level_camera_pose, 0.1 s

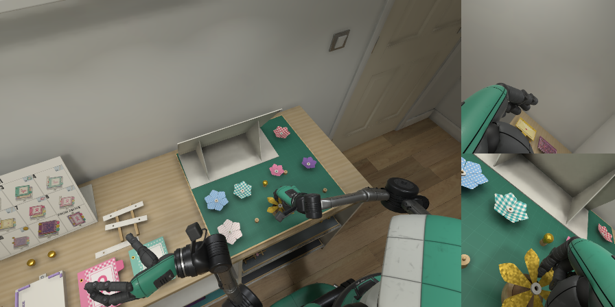R 170 942 438, -4 100 1, -41 -2 91, 26, tips 15 18 124, 15 75 125, 6 43 70, -10 41 63, -21 40 57. L -261 581 147, -91 14 38, 40 16 90, 96, tips 15 12 123, 21 -106 124, 4 -106 125, -13 -107 122, -28 -104 102. Base. Camera 1829, -2 81 59, 100 2 0
R543736359496600501459498591026t500500500i500500500m500500500r500500500l500500500 L435645287409514538540516590096t500500500i500500500m500500500r500500500l500500500 B500500500

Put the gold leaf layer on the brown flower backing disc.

R543737360496600501459498591011t500503500i500497500
